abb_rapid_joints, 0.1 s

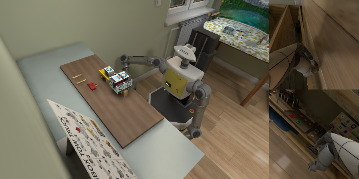R joints 31 71 -67 132 17 -60 75, 509 -266 300, 0 0 -100, 98 18 0, 37, tips 13 14 134, 16 88 135, 6 47 80, -11 43 71. L joints 8 21 -35 61 6 7 -47, 617 263 15, 79 23 -57, -30 95 -3, 1, tips 16 -37 134, 17 -62 136, 7 -48 69, -10 -45 62. Torso joints 194. Base. Camera 1098 523 1535, -49 -51 -70, -77 64 7
T_ROB_R: MoveAbsJ [31.1,70.9,-67.1,131.9,16.7,-59.9,74.8], vmax, fine, tool0;
T_ROB_R: g_MoveTo 37.0;
T_ROB_R: Set_thumb [12.6,14.2,134.0];
T_ROB_R: Set_index [16.5,87.6,135.3];
T_ROB_R: Set_middle [6.3,47.2,80.2];
T_ROB_R: Set_ring [-10.6,43.4,70.9];
T_ROB_L: MoveAbsJ [7.6,21.3,-35.4,61.2,5.7,7.2,-46.8], vmax, fine, tool0;
T_ROB_L: g_MoveTo 1.2;
T_ROB_L: Set_thumb [16.4,-37.4,134.3];
T_ROB_L: Set_index [17.1,-61.7,135.9];
T_ROB_L: Set_middle [6.9,-48.0,69.4];
T_ROB_L: Set_ring [-10.4,-44.7,61.5];
Set_torso [194.2];
Set_base [0.0,0.0,0.0];

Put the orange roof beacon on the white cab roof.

T_ROB_R: Set_thumb [13.0,14.2,134.1];
T_ROB_R: Set_index [16.5,88.3,135.3];
T_ROB_R: Set_middle [6.3,47.2,80.3];
T_ROB_R: Set_ring [-10.6,43.8,70.5];
T_ROB_L: MoveAbsJ [6.2,22.0,-35.0,64.1,5.0,5.9,-46.4], vmax, fine, tool0;
T_ROB_L: g_MoveTo 0.0;
T_ROB_L: Set_thumb [16.4,-43.4,133.3];
T_ROB_L: Set_index [18.1,-55.7,133.9];
T_ROB_L: Set_middle [6.9,-49.0,69.4];
T_ROB_L: Set_ring [-11.4,-45.6,60.8];
Set_base [-0.2,0.0,0.0];
